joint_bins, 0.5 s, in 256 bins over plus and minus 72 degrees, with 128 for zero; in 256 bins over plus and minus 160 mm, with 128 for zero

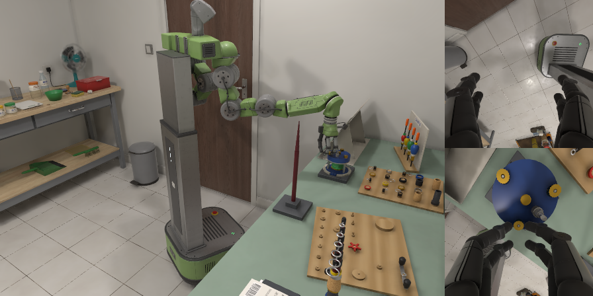R joints 44 10 77 17 47 -130 112, 442 -549 128, 0 0 -100, -32 -95 0, 20, tips 18 -18 147, 18 18 147, -18 18 146, -18 -18 147. L joints 99 -60 96 77 118 150 109, 37 472 124, 0 0 -100, 0 -100 0, 126, tips 18 74 147, 18 -74 147, -18 -74 147, -18 74 147. Torso joints 699. Base. Camera -688 -1599 820, 42 81 -41, 88 -48 -3

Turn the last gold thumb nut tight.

128 128 128 128 128 129 128 23 128 130 128 128 125 128 128 123 128 128 134 128 128 128 128 128 128 128 128 255 128 128 128 128 128 128 128 128 128 128 128 128 128 128 128 128
